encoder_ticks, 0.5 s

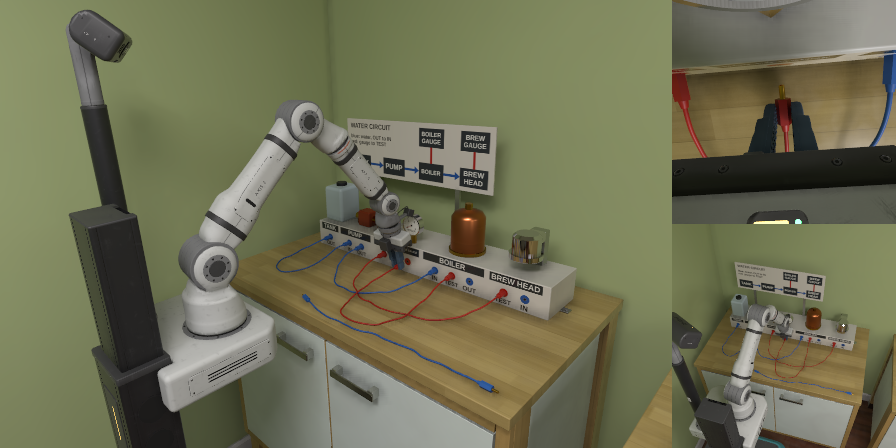R joints 8 37 103 5 25 -13, 649 -76 48, 26 0 -97, 1 -100 0, 14. Torso joints 565. Base. Camera -395 -968 652, 63 71 -32, 73 -68 -5
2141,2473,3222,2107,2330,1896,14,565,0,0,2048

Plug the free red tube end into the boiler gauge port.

2139,2486,3193,2103,2347,1902,0,565,0,0,2048
